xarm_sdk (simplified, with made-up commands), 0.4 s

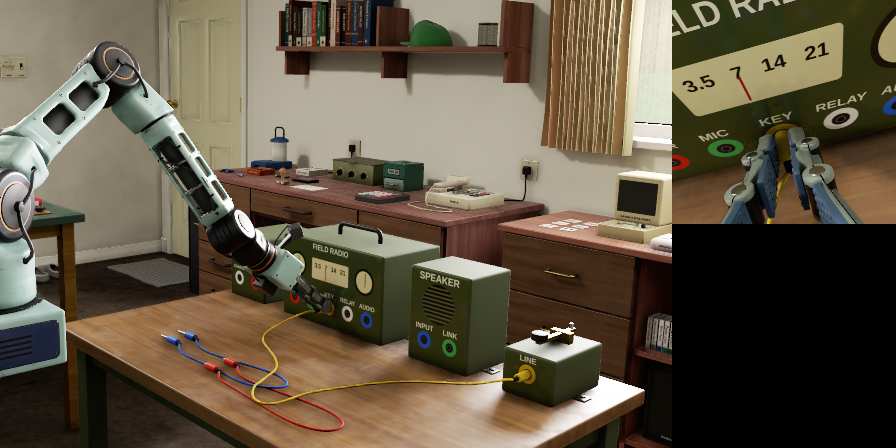R 694 23 60, 78 0 -62, 1 -100 1, 12. Base. Camera -381 -1200 541, 66 72 -19, 74 -67 2
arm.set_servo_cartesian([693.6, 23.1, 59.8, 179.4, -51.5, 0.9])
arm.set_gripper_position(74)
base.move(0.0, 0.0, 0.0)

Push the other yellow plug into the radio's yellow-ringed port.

arm.set_servo_cartesian([693.2, 22.2, 59.8, 179.4, -51.5, 0.4])
arm.set_gripper_position(198)
